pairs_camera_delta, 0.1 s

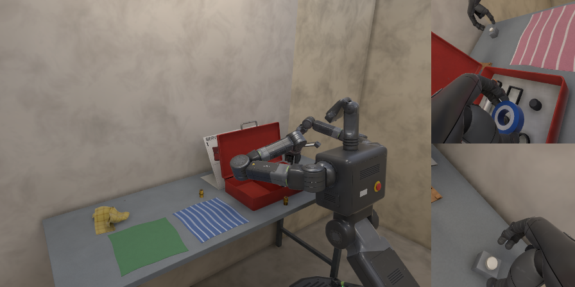R 515 30 2004, 1 94 34, -74 -21 63, 54, tips 15 12 125, 24 81 126, 6 82 126, -10 41 66, -21 39 59. L 424 133 1570, 1 94 33, -12 33 -94, 46, tips 16 -15 124, 24 -76 126, 6 -77 125, -10 -43 56, -22 -42 51. Base. Camera 782, -1 -94 -34

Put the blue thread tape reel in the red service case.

R: position x=+0 y=+0 z=+0 grip=+1 thumb thumb_x=+0 thumb_y=+0 thumb_z=+0 index index_x=+0 index_y=+0 index_z=+0 middle middle_x=+0 middle_y=+0 middle_z=+0 ring ring_x=+0 ring_y=+0 ring_z=+0 little little_x=+0 little_y=+0 little_z=+0 | L: position x=+31 y=+19 z=+24 rotation rx=+0.3 ry=+0.1 rz=-0.2 grip=-15 thumb thumb_x=+1 thumb_y=-15 thumb_z=-2 index index_x=-1 index_y=+8 index_z=-1 middle middle_x=+0 middle_y=+8 middle_z=-2 ring ring_x=+0 ring_y=+1 ring_z=+0 little little_x=+1 little_y=+1 little_z=+1 | base forward=+0 left=+0 turn_left=+0.0
